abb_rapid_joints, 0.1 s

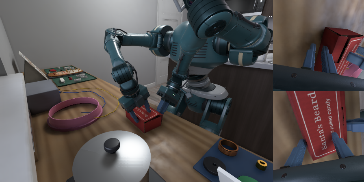R joints 96 11 -114 81 -58 76 -23, 408 -15 840, -38 5 -92, -91 13 38, 58. L joints 107 -8 -131 131 -134 74 55, 312 0 811, 57 -8 -82, 81 -11 57, 15. Torso joints 339. Base. Camera 744 344 1147, -60 -70 -38, -75 66 -3
T_ROB_R: MoveAbsJ [96.0,11.4,-114.2,80.9,-57.7,76.5,-22.8], vmax, fine, tool0;
T_ROB_R: g_MoveTo 58.2;
T_ROB_L: MoveAbsJ [106.6,-7.9,-130.6,131.0,-133.6,74.0,55.3], vmax, fine, tool0;
T_ROB_L: g_MoveTo 14.6;
Set_torso [339.4];
Set_base [0.0,0.0,0.0];

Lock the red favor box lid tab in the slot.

T_ROB_R: MoveAbsJ [96.4,11.5,-114.7,81.6,-57.8,75.6,-22.2], vmax, fine, tool0;
T_ROB_R: g_MoveTo 58.1;
T_ROB_L: MoveAbsJ [106.7,-7.7,-130.6,130.8,-133.5,73.6,54.9], vmax, fine, tool0;
T_ROB_L: g_MoveTo 14.7;
Set_base [-0.1,-0.1,0.0];
